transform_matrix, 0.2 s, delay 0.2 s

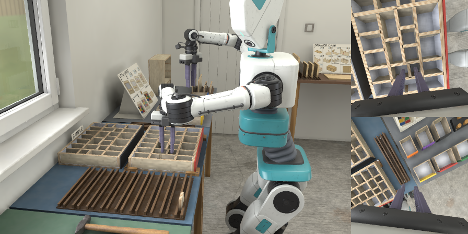R 400 -380 239, 0 0 -100, -58 -82 0, 30. L 433 85 58, 0 0 -100, -100 -2 0, 30. Base. Camera 151 1437 666, 17 -93 -32, -98 -18 0
right matrix: 0.818 -0.576 -0.002 0.400 -0.576 -0.818 0.003 -0.380 -0.003 -0.001 -1.000 0.239; gripper: 0.030
left matrix: 0.018 -1.000 0.003 0.433 -1.000 -0.018 -0.001 0.085 0.001 -0.003 -1.000 0.058; gripper: 0.030
base: 0.000 0.000 0.000

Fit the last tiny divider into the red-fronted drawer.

right matrix: 0.818 -0.576 -0.003 0.400 -0.576 -0.818 0.002 -0.379 -0.003 0.000 -1.000 0.239
left matrix: 0.019 -1.000 0.002 0.408 -1.000 -0.019 0.002 0.158 -0.002 -0.002 -1.000 0.079
